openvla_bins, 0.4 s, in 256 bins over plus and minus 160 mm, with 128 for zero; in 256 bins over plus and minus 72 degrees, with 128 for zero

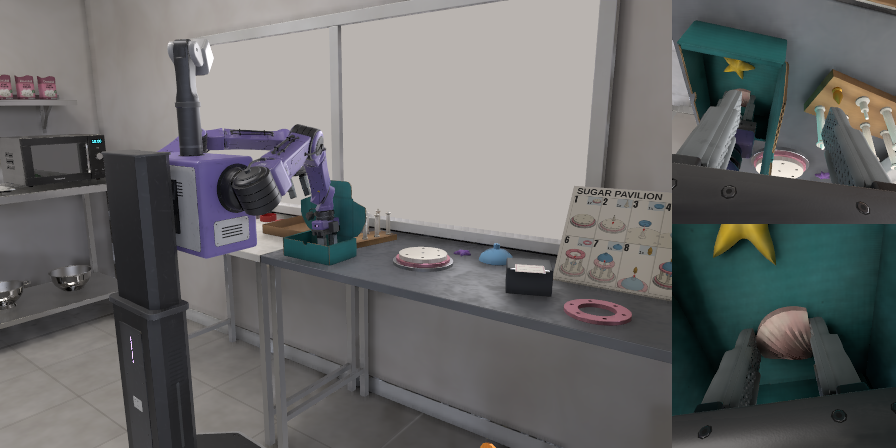R -25 104 1848, 10 98 15, 63 -18 76, 43. L -136 -115 1989, 29 96 -3, 63 -17 76, 68. Base. Camera 505, -2 -98 -21

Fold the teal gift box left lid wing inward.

128 128 128 128 128 128 157 128 128 128 128 128 128 70 128 128 128
